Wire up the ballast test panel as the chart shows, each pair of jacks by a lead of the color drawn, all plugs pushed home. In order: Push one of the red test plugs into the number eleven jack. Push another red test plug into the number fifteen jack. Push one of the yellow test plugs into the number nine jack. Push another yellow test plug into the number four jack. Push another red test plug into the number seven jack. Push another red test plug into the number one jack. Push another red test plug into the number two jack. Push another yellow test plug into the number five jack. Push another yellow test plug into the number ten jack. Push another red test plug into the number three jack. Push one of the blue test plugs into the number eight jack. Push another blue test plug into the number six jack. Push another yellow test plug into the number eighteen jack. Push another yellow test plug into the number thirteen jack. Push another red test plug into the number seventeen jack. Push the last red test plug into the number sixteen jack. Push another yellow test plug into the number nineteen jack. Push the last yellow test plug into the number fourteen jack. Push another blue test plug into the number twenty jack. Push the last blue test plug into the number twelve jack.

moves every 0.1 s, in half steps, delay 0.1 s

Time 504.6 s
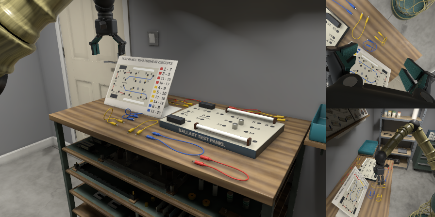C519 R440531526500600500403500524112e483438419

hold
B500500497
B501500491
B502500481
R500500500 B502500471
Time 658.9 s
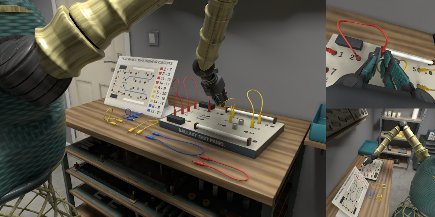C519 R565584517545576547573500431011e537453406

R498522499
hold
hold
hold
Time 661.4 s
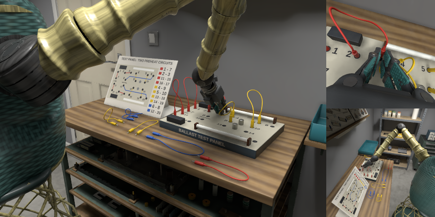C519 R565592517545576548573500431011e542461407

hold
R499500502
R499502502501500498500
R499506502
hold
R497506498494498506500
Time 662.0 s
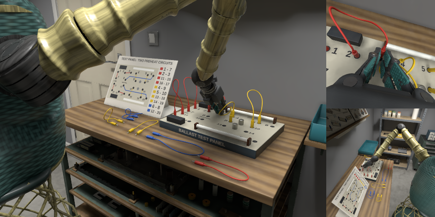C519 R565592517546575548573500431011e542462406

R494502494483498515500
R491502492476500522500
R488504492474500521500
R498502496474492514500
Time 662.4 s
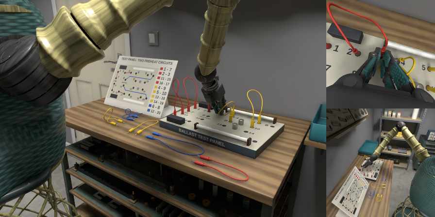C519 R564592517538583541573500432012e534452416

R502506497475498520500
R499508497479506522500
R496512495488508518500
hold
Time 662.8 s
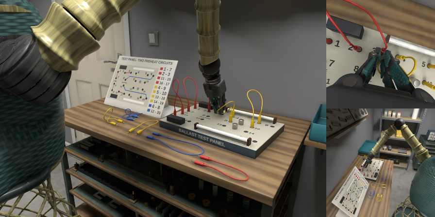C519 R563591516529591529574498433011e524444428

hold
hold
hold
hold
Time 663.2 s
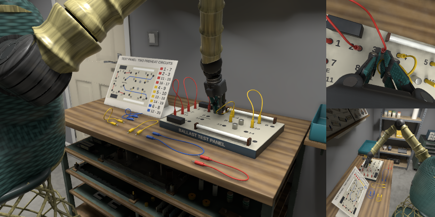C519 R563592516525593526572500431011e525445427

R498514499e523520484
R497516498
R497522498
R498526499
